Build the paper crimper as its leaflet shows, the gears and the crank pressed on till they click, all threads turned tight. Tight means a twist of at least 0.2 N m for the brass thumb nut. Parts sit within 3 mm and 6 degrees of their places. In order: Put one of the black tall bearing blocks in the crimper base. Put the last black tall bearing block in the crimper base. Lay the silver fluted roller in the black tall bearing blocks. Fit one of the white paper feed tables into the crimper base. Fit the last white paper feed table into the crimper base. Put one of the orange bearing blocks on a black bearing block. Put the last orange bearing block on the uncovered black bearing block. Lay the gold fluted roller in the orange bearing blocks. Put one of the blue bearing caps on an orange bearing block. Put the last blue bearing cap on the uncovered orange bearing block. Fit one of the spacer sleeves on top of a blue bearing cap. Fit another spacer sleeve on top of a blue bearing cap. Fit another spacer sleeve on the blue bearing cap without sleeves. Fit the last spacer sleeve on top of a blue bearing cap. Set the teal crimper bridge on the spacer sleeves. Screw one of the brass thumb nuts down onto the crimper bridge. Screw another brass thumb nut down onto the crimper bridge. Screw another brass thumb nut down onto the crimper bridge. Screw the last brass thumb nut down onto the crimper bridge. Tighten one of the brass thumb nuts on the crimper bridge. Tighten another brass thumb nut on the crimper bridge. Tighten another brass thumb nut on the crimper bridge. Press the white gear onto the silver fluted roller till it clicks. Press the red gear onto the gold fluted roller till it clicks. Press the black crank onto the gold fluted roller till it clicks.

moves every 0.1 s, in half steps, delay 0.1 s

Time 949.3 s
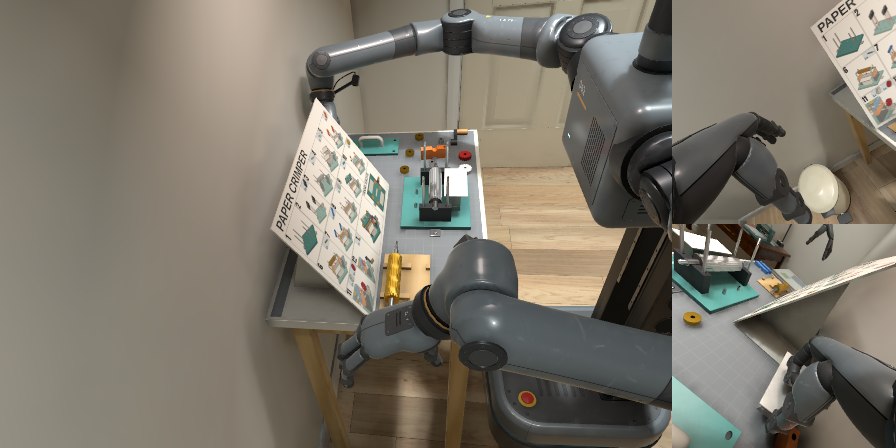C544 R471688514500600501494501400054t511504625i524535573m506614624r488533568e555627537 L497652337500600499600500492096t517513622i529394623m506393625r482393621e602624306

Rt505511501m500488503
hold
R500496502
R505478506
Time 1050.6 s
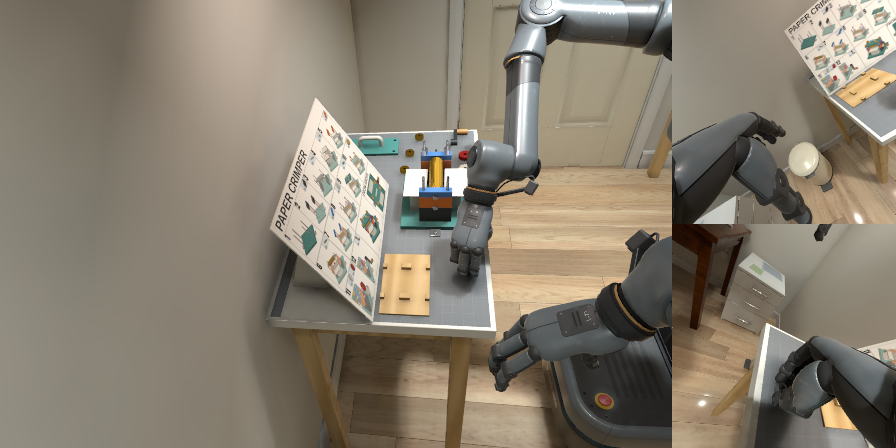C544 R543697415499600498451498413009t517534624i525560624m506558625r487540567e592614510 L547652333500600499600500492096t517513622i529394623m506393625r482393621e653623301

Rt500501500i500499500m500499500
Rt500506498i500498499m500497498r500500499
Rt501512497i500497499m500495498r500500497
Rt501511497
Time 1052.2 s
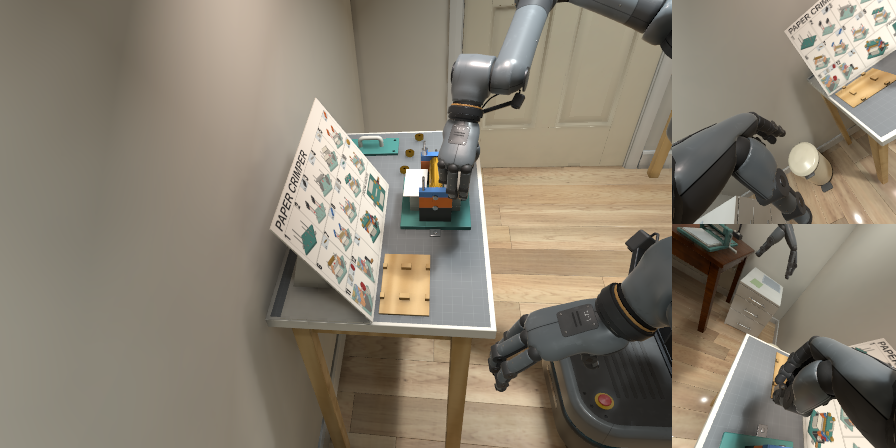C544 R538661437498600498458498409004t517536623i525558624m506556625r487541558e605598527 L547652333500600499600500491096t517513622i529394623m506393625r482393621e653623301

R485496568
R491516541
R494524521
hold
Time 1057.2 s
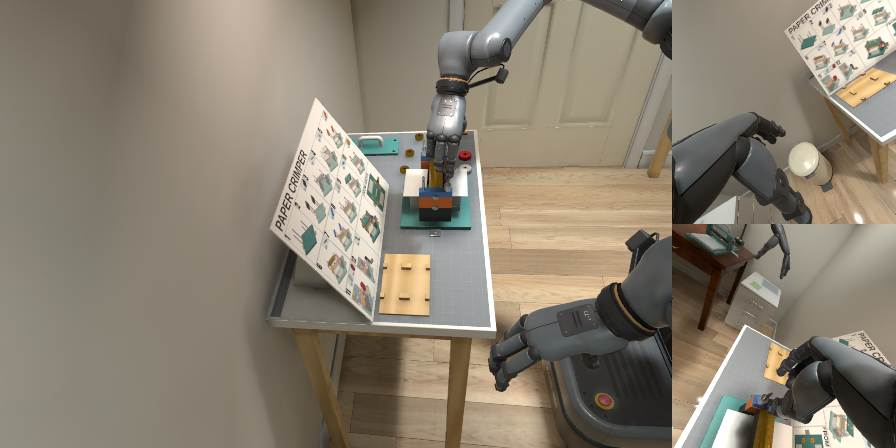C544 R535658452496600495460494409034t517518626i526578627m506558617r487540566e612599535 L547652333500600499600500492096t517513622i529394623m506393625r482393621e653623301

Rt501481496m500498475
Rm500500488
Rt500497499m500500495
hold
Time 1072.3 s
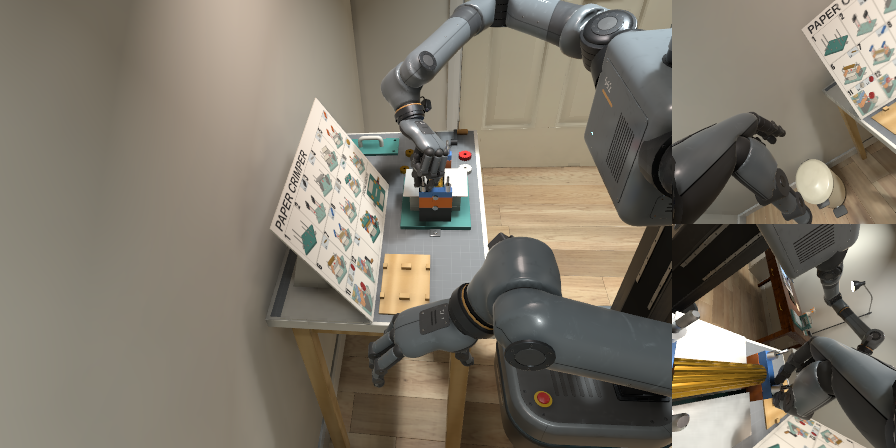C544 R522672454475589461561483423002t516533623i525558625m506545566r487542559e580618549 L508652337500600499600500491096t517513622i529394623m506393625r482393621e613623305

Rt501500500i500499500
Rt500499500i500501500
Rt500498500i500502500
Rt500498500i500502500
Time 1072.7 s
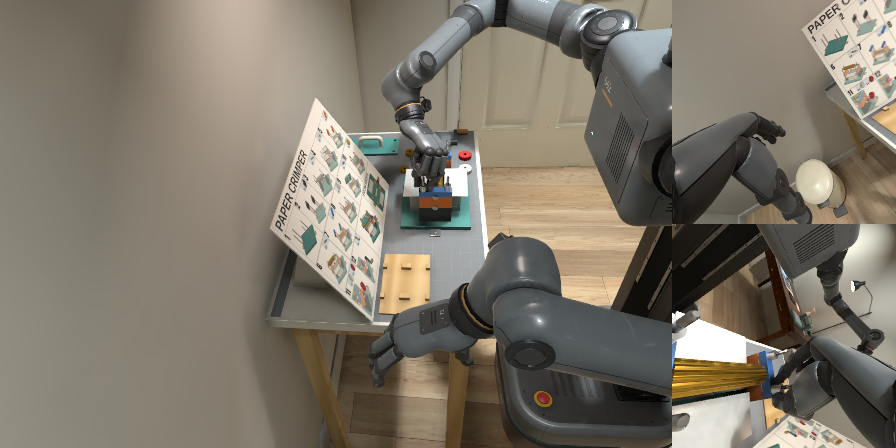C544 R522672454475589461561483423004t516532623i525559625m506545566r487542559e580618549 L508652337500600499600500491096t517513622i529394623m506393625r482393621e613623305

Rt500497500i500503500
Rt501494500i501508500m500499503r500499503
Ri501509500m500500505r500499505
Ri501506500m500499507r500499506
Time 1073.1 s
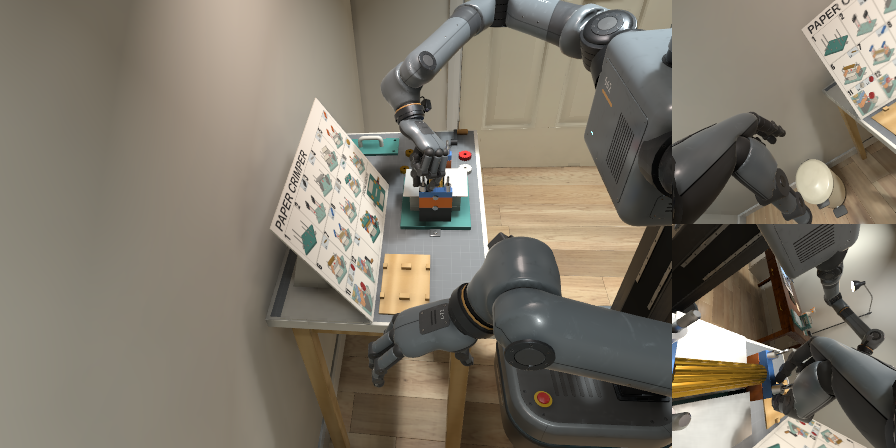C544 R522672454475589461561483423010t516527623i525565625m506544567r487541560e580618549 L508652337500600499600500491096t517513622i529394623m506393625r482393621e613623305

Ri500502500m500500506r500499505
R500488500i500499500
R500466500m500500502r500500502e504482502
R502450500r500500501e502476500
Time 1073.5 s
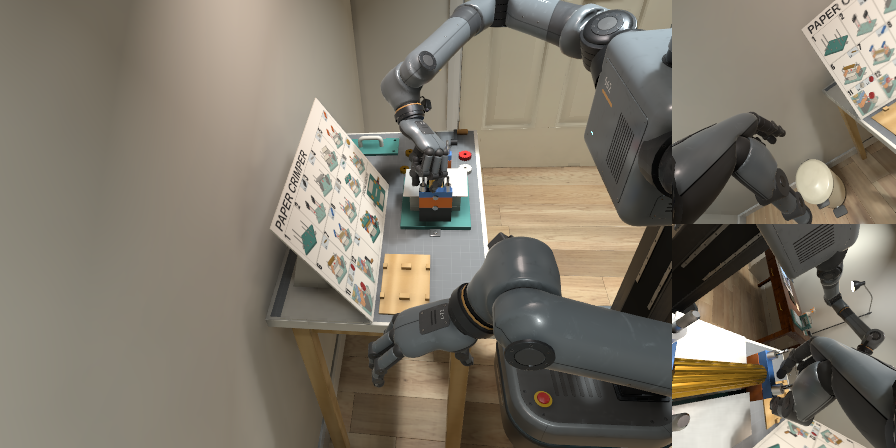C544 R522671454475589461561483423014t517525623i525568625m506544574r487540566e580617549 L508652337500600499600500491096t517513622i529394623m506393625r482393621e613623305

R502446498m500500501e504474500
R500458498
R500480500
hold
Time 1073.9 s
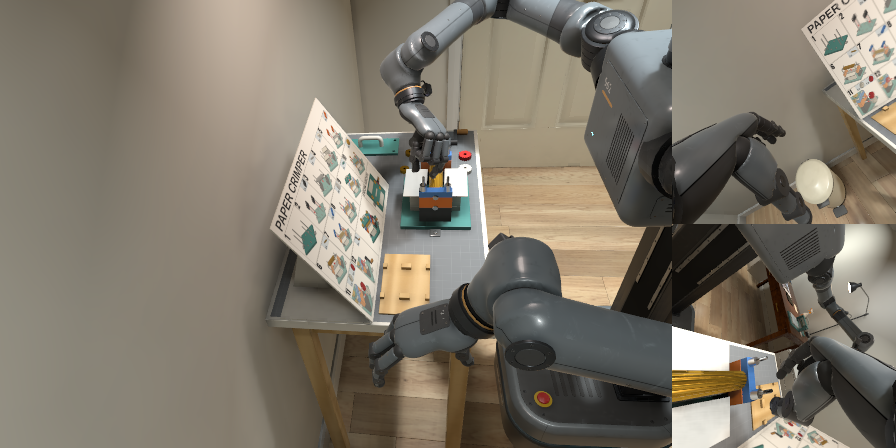C544 R522660454475589461561483423014t517525623i525568625m506544575r487540566e581612549 L508652337500600499600500491096t517513622i529394623m506393625r482393621e613623305

hold
hold
R500500500t500499501i500502501m500500501
Rt500491502i501512502m500501511
Rt500478502i502523502m500512532
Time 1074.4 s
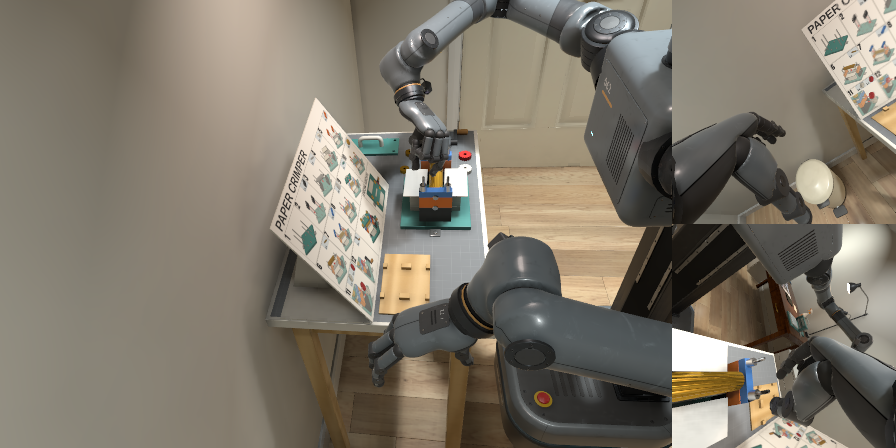C544 R522660454475589461561483423014t517525623i525568625m506544575r487540566e581612549 L508652337500600499600500491096t517513622i529394623m506393625r482393621e613623305

Rt500468499i503533498m500542546
Rt500471497m500555539
Ri502517496m500551518
Ri501507498m500529502
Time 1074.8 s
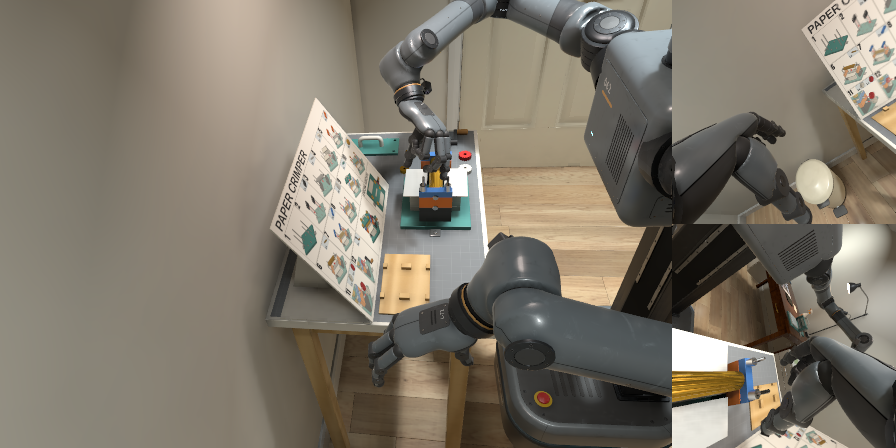C544 R522660454475589461561483423085t516492623i529602625m506587625r487540566e581612549 L508652337500600499600500491096t517513622i529394623m506393625r482393621e613623305

Rm500513498
Rm500505499
R496502517t500504501i499489501m500493500
R487508546500502498500t500510502i498484502m500487501
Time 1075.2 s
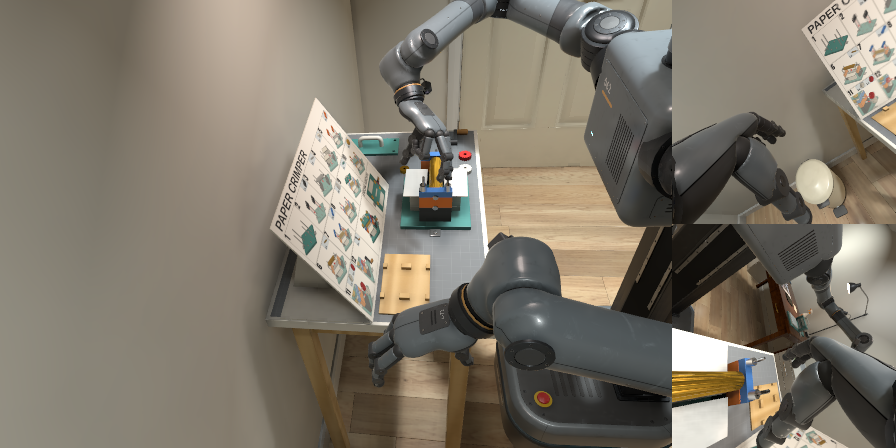C544 R522660454475589461561483423096t516488622i529606623m506607624r487540566e581612549 L508652337500600499600500491096t517513622i529394623m506393625r482393621e613623305

R480514575504510496500t500510501i499485501m500487500
R474518593511522493500t500512500i499487500m500488500
R471522600515530488500t500511500i499489500m500488500e534484516
R469526600517534486500t500511500i499488500m500488500
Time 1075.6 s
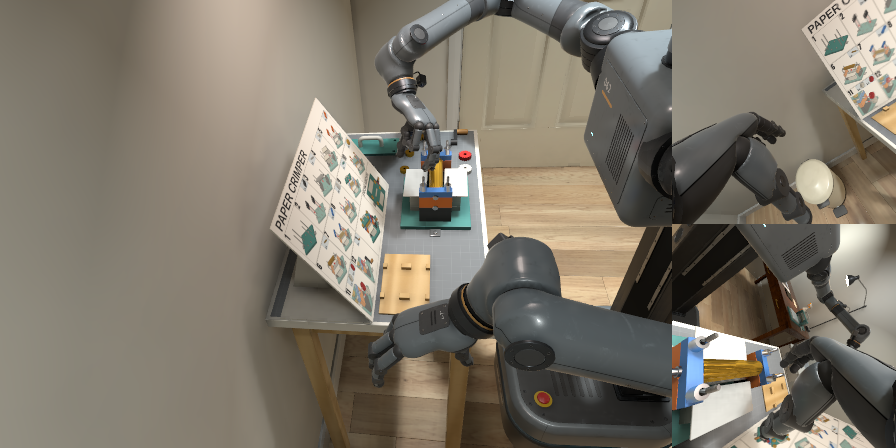C544 R518663469475591466554484417075t517499624i527589625m506593624r487540566e586613552 L508652337500600499600500491096t517513622i529394623m506393625r482393621e613623305

R465530599517534486500t500513500i499488500m500488500
R463532599514532484500t500511500i499488500m500488500
R463532599512532485500t500510500i499489500m500488500
R463534599512532485500t500510500i500495500m500489500e496500498
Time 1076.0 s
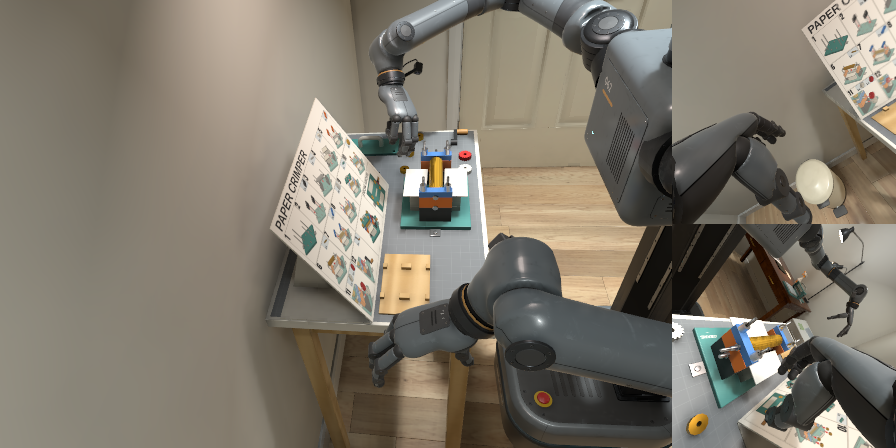C544 R511670491479596482531489405046t517513624i526574625m506578625r487540566e591611554 L508652337500600499600500491096t517513622i529394623m506393625r482393621e613623305

R463536599512532483500t500510500i500496500m500495500
R460534595510534483500t500502499i500497499m500498499
R460536595510534481500t501516496i499490498m500491497r500500498
R461534599508532481500t500503500i500499500m500499500r500500501
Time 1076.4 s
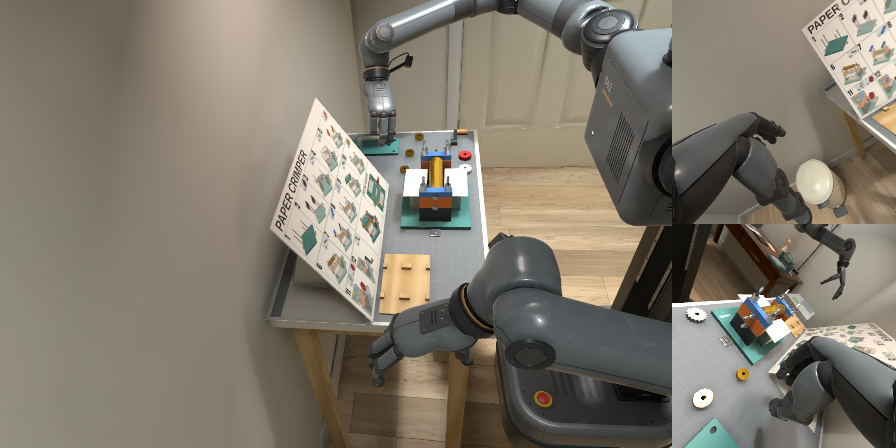C544 R503677513489599494505495400028t517523624i525567625m506568624r487540566e589613553 L508652337500600499600500491096t517513622i529394623m506393625r482393621e613623305

R466530588506526485500t501513498i500495499m500495499r500500499
R474524571505516491500t500495502i500505501m500504502r500500501e468514483
R483514544502508498500t500496501e479508488
R492504519m500503501e491502495
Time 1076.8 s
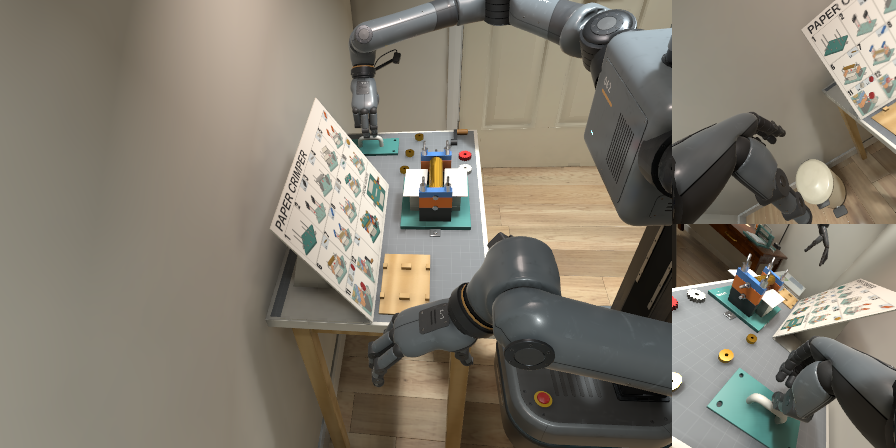C544 R496684533500600499485499401017t517531623i525564624m506565624r487540566e581618549 L508652337500600499600500491096t517513622i529394623m506393625r482393621e613623305

hold
hold
hold
R500514498
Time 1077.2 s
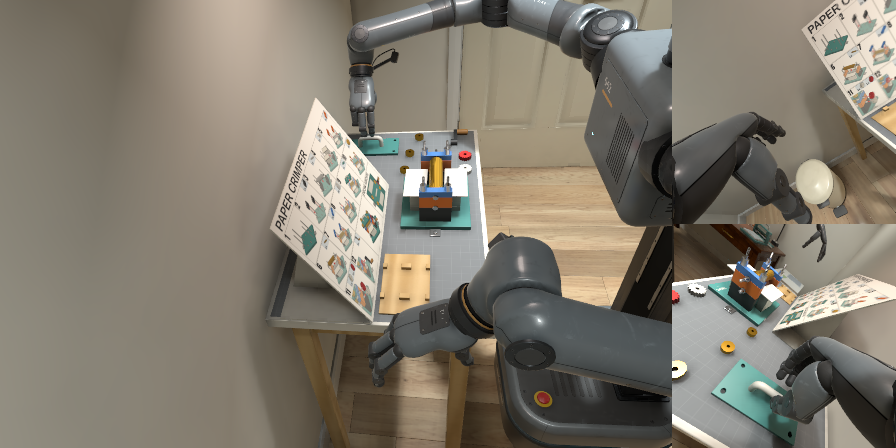C544 R496685534500600499485499401024t517526623i525567625m506567625r487540566e581618549 L508652337500600499600500491096t517513622i529394623m506393625r482393621e613623305

R500528498
R500532498
R500526500
R502514500
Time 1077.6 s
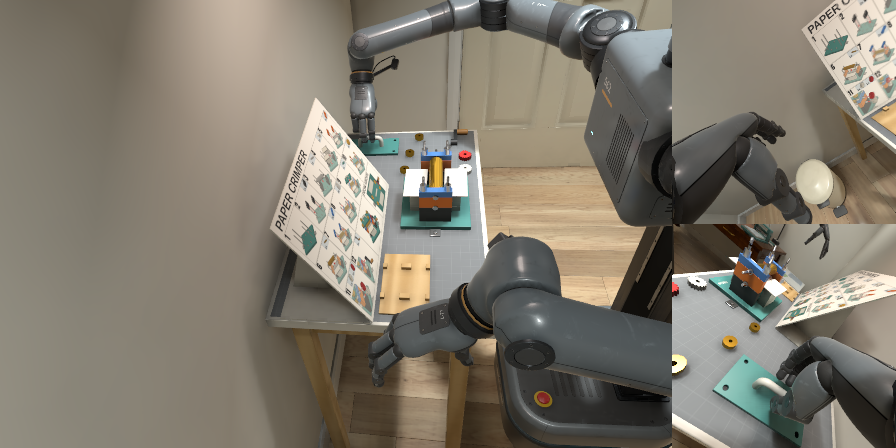C544 R496690534500600500485499401024t517526623i525567625m506567625r487540566e580620549 L508652337500600499600500491096t517513622i529394623m506393625r482393621e613623305

hold
R500500500
hold
Rt500503500i500498500m500497500
Rt500505500i500495500m500495500
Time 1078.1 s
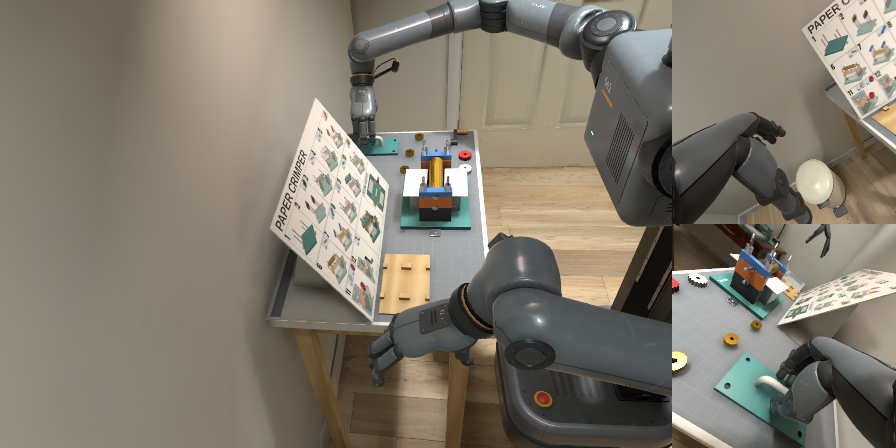C544 R496691534500600500485499401024t517526623i525567625m506567625r487540566e580621548 L508652337500600499600500491096t517513622i529394623m506393625r482393621e613623305

Rt500505500
Rt500504500i500495500m500495500
Rt500504500i500495500m500495500
Rt500504500i500495500m500495500
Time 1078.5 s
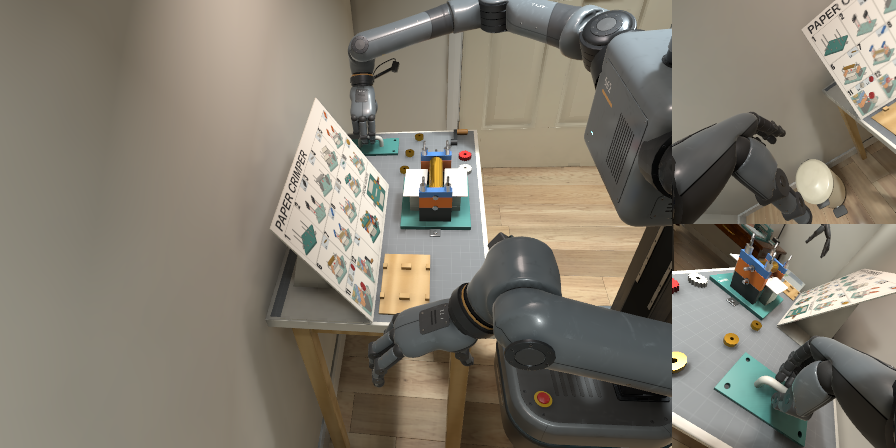C544 R496691534500600500485499401013t517532623i525561625m506561625r487540566e580621548 L508652337500600499600500491096t517513622i529394623m506393625r482393621e613623305

Rt500504500i500495500m500495500
Rt500502499i500499499m500499499
Rt501508498i500497499m500497498r500500499
Rt501514495i500494497m500494496r500500497
R500496500t502516495i499493498m500493497
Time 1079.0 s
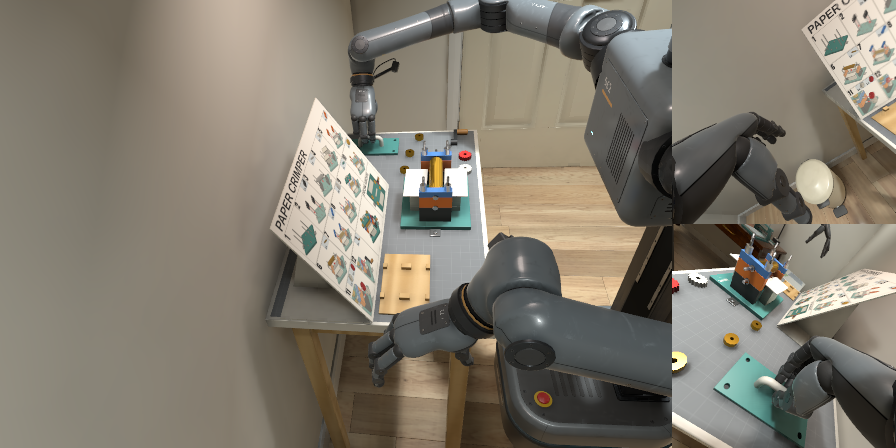C544 R496691534500600500485500401008t517534623i525558625m506558624r487540565e580621548 L508652337500600499600500491096t517513622i529394623m506393625r482393621e613623305

R500474500i499492497m500492497r500500497
R500448500r500500497
R502442500
R502450500r500500497
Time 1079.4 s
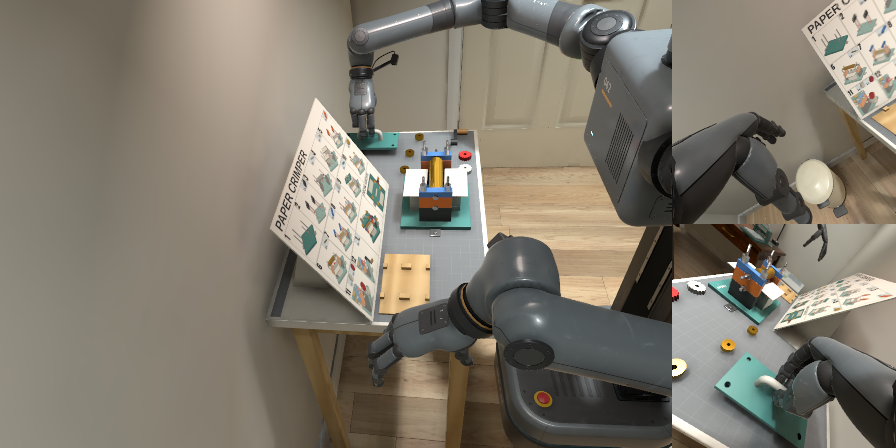C544 R496683534499600500485499401007t517535623i525558624m506558624r487540562e581618549 L508652337500600499600500491096t517513622i529394623m506393625r482393621e613623305

R500470500
Rt501515495r500500497
hold
hold
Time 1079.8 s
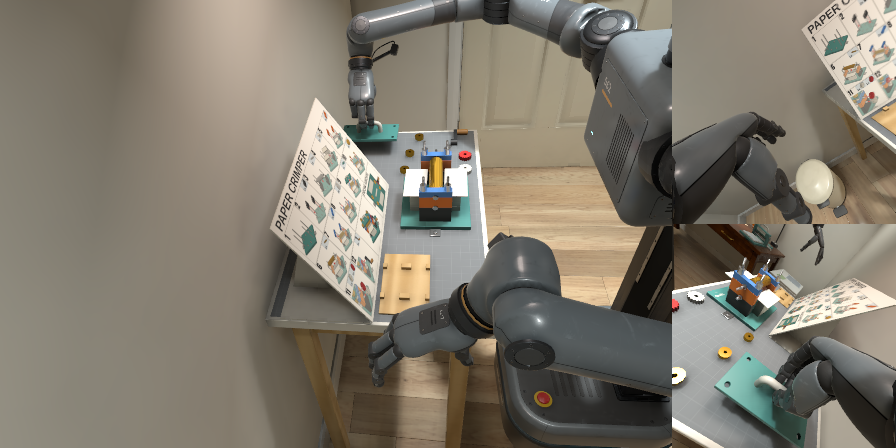C544 R496679534500600500485499401007t517535623i525558624m506558625r487540559e582616550 L508652337500600499600500491096t517513622i529394623m506393625r482393621e613623305

Rr500501498 B499500500
B492500500
B478500500
R506496499502500500500r500502499 B462500500
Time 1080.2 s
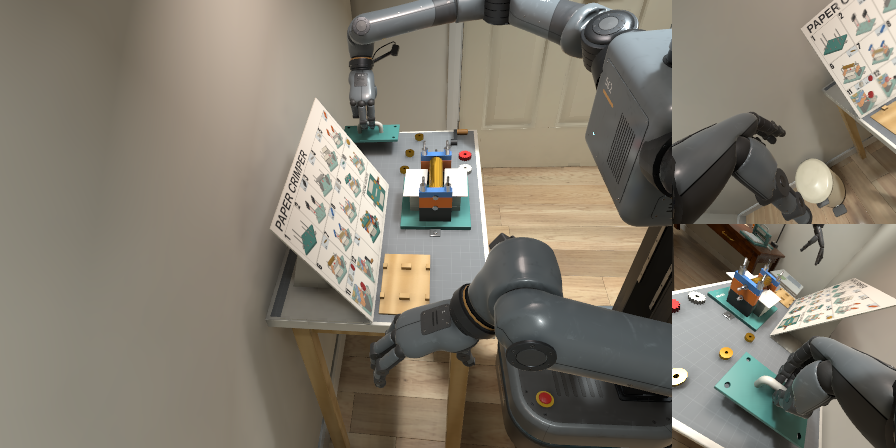C544 R497680534500600499485499401007t517535623i524558624m506558625r487541557e583616549 L509652337501600499600499491096t517513622i529394623m506393625r482393621e614623305

B451500500
R510490499 B445500500
B444500500
B448500500
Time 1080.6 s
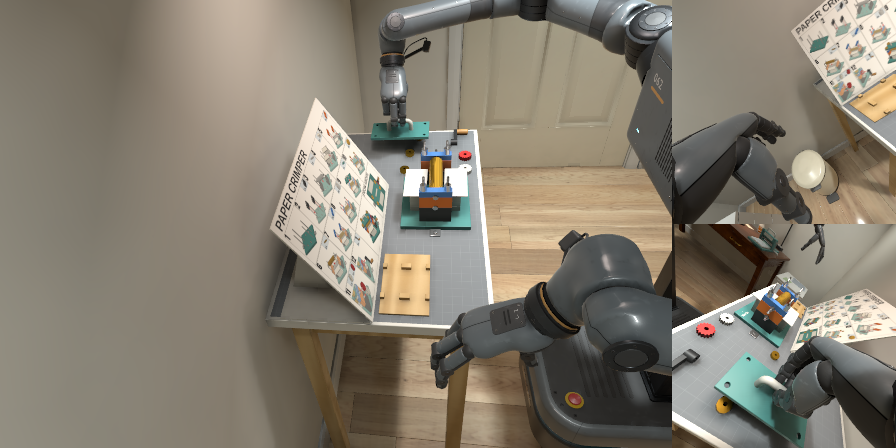C544 R520679532500600500485500401007t517535623i524558624m506558625r486543556e602616547 L532652334500600499600500491096t517513622i529394623m506393625r482393621e633623303

B457500500
B470500500
B486500500
hold
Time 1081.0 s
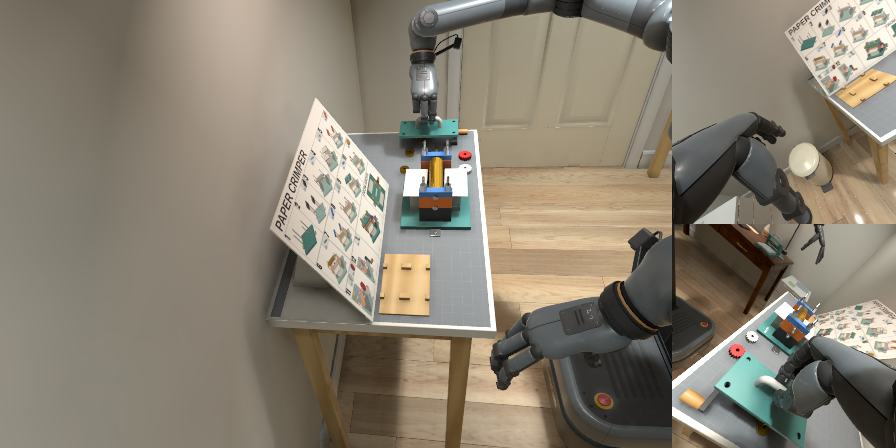C544 R537679530499600500485500401007t517535623i524558624m506558625r486543556e621616546 L549651333500600499600500491096t517513622i529394623m506393625r482393621e652623301

hold
R497488490500510500500 B500500500
R505464477500522500500
R508446467500530500500
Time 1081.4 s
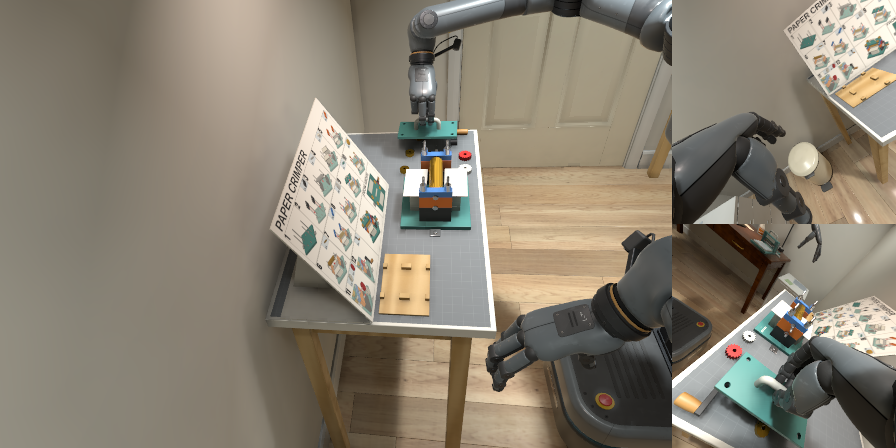C544 R535678529500600500480500402007t517535623i524558624m506558625r486543556e623616546 L547652333501600499600499491096t517513622i529394623m506393625r482393621e653623301

R505446459500534500500
R499448456500538500500
R499448456498538500500
R501446456498538500500
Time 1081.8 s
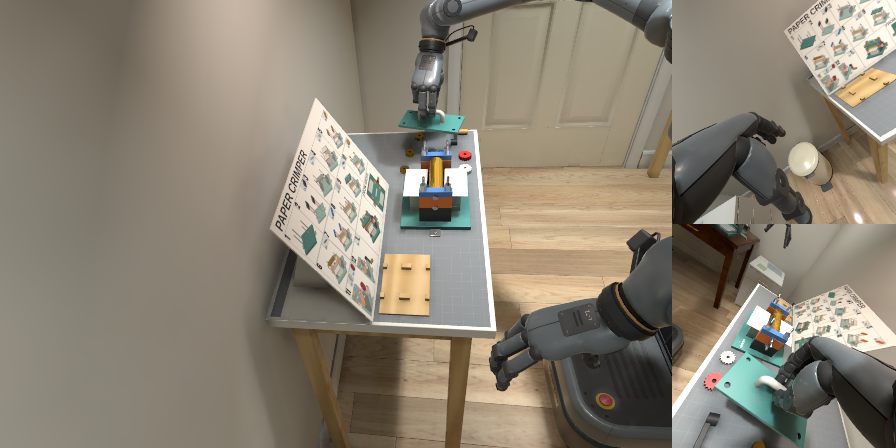C544 R536666520500600501455501411007t517535623i524558624m506558625r486543556e631609549 L548652333500600499600500491096t517513622i529394623m506393625r482393621e653623301

R503448453500538500500
R500450450500538500500
R496454448500538500500e516472498
R496456448498538500500
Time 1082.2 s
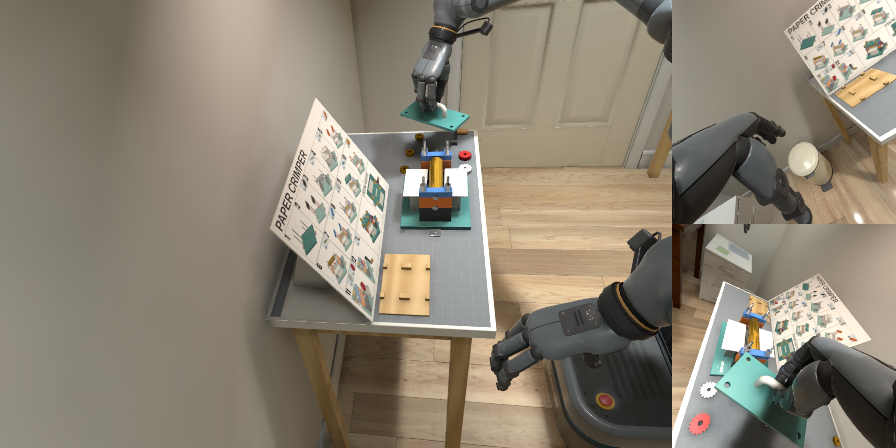C544 R536655510500600501432501427007t517535623i524558624m506558625r486543556e636604551 L548652333500600499600500491096t517513622i529394623m506393625r482393621e653623301

R498456446498538500500
R496460444500538500500
R493464440500538500500
R493472438500538500500
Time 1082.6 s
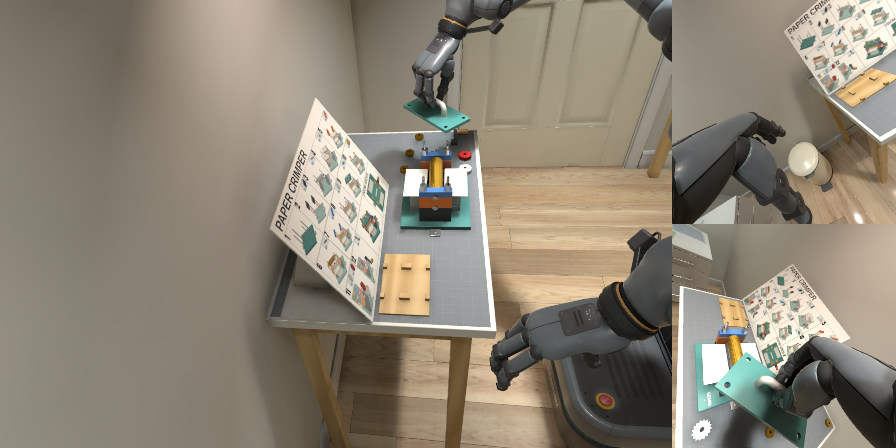C544 R535645496500600500412500452007t517535623i524558624m506558625r486543556e636599549 L548652333500600499600500491096t517513622i529394623m506393625r482393621e653623301

R491476435500538502500
R491484435500538502500
R488492433498538500500
R487506435498538500500e448492470
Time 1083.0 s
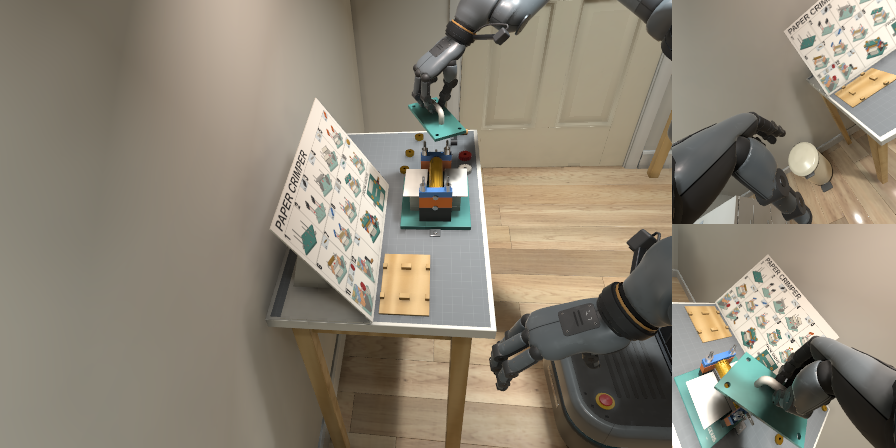C544 R533642482500600500402500478007t517535623i524558624m506558625r486543556e627598545 L548652333500600499600500491096t517513622i529394623m506393625r482393621e653623301

R487520439500538500500
R490536447500538500500
R491548459500536500500
R495550476500530500500
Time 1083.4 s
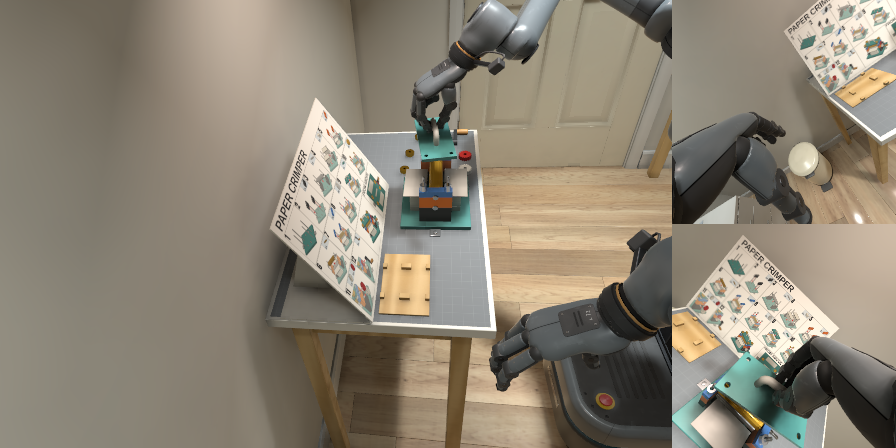C544 R530649471500600501400500506007t517535623i524558624m506558625r486543556e616598538 L548652333500600499600500491096t517513622i529394623m506393625r482393621e653623301

R499542490500520502500
R500524498498510502500
R502508500
R502498500500500500500
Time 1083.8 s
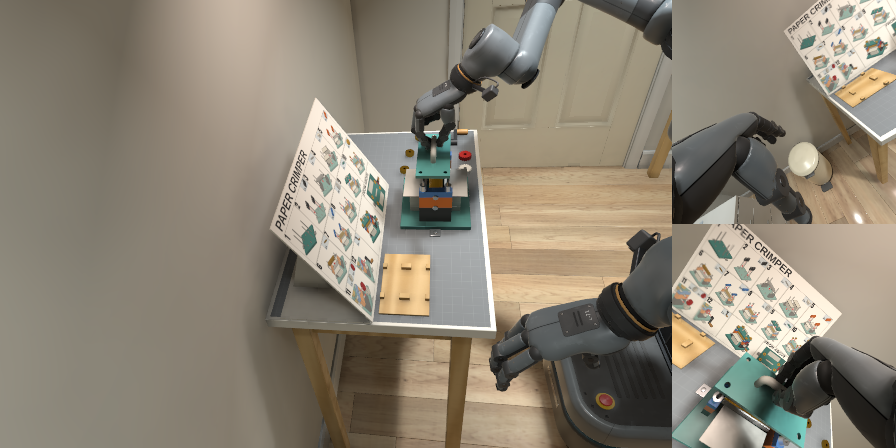C544 R530655469499600500401499516007t517535623i524558624m506558625r486543556e613601536 L548652333500600499600500491096t517513622i529394623m506393625r482393621e653623301

hold
hold
R502498500500496500500
R504498500502494500500
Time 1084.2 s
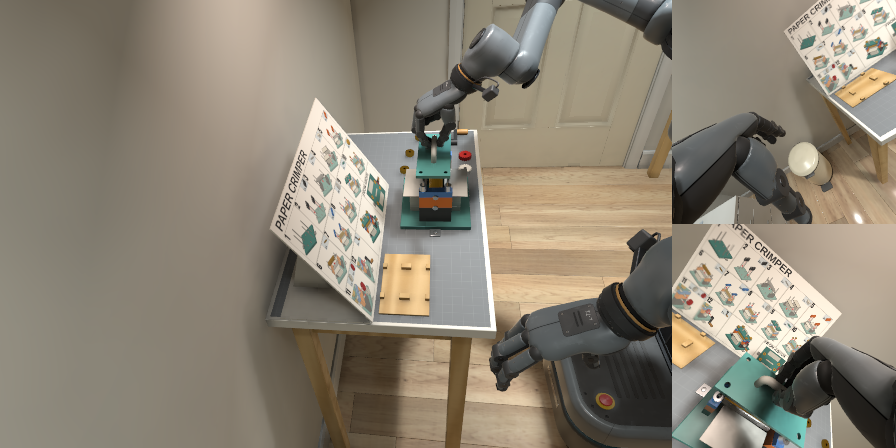C544 R530655469500600500401500515007t517535623i524558624m506558625r486543556e613601536 L548652333500600499600500491096t517513622i529394623m506393625r482393621e653623301

hold
R502498500
hold
hold
R502504502
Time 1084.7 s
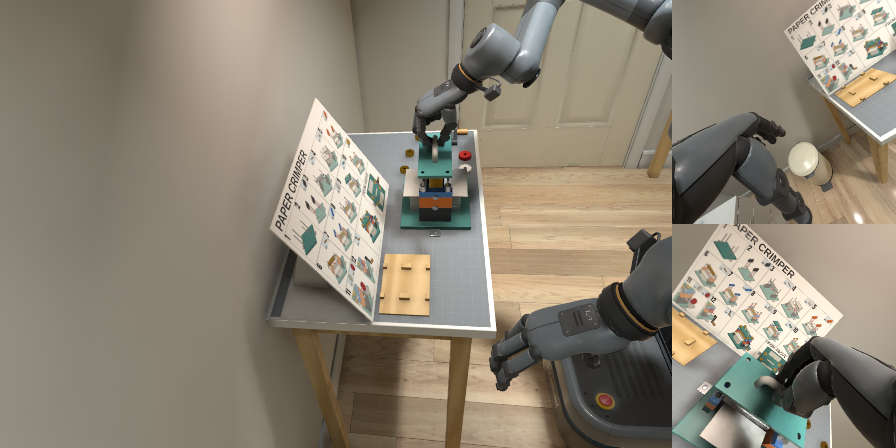C544 R530655469500600501401500513007t517535623i524558624m506558625r486543556e614601536 L548652333500600499600500491096t517513622i529394623m506393625r482393621e653623301

R502510502
R500512500
R500510498
R500506500
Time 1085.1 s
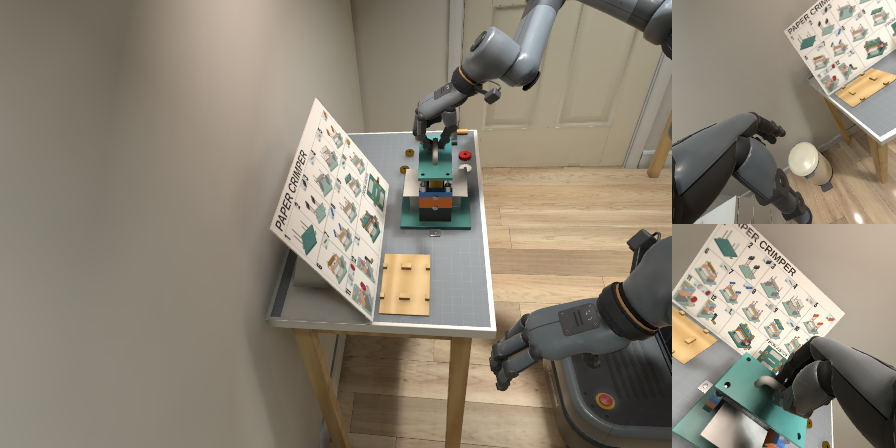C544 R530657469500600501401500513007t517535623i524558624m506558625r486543556e614601536 L548652333500600499600500491096t517513622i529394623m506393625r482393621e653623301

hold
hold
R500512500
R500524500
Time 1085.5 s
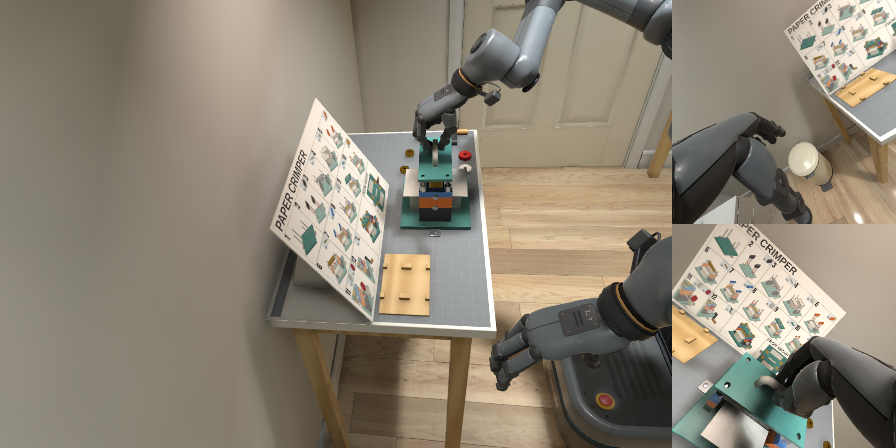C544 R530658469500600501401499513007t517535623i524558624m506558625r486543556e613602536 L548652333500600499600500491096t517513622i529394623m506393625r482393621e653623301

R500524500e500504502
R500516500500500502500
hold
hold
